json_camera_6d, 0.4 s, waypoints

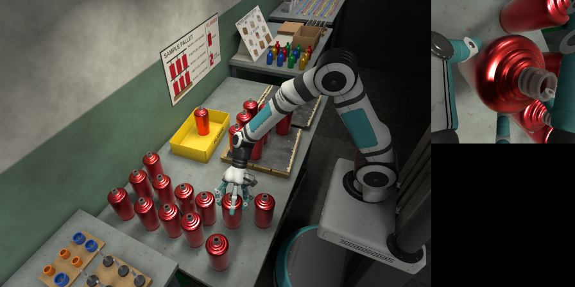R 61 234 1026, -18 97 14, -92 -22 32, 74, tips 0 -50 146, 101 -33 139, 25 37 146, -24 33 146, -100 -32 140. Base. Camera 1040, -8 -72 -69
{"arm": {"position": [0.061, 0.234, 1.026], "rotation": [-0.348, 0.073, -0.935, -0.920, -0.220, 0.325], "gripper": 0.074, "thumb": [0.000, -0.050, 0.146], "index": [0.101, -0.033, 0.139], "middle": [0.025, 0.037, 0.146], "ring": [-0.024, 0.033, 0.146], "little": [-0.100, -0.032, 0.140]}, "base": [0.000, 0.000, 0.000]}

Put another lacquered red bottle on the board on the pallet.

{"arm": {"position": [0.066, 0.144, 0.979], "rotation": [-0.437, 0.046, -0.898, -0.864, -0.299, 0.405], "gripper": 0.060, "thumb": [0.000, -0.016, 0.134], "index": [0.094, -0.030, 0.143], "middle": [0.008, 0.010, 0.134], "ring": [-0.006, 0.008, 0.133], "little": [-0.091, -0.030, 0.144]}, "base": [0.000, 0.000, 0.000]}
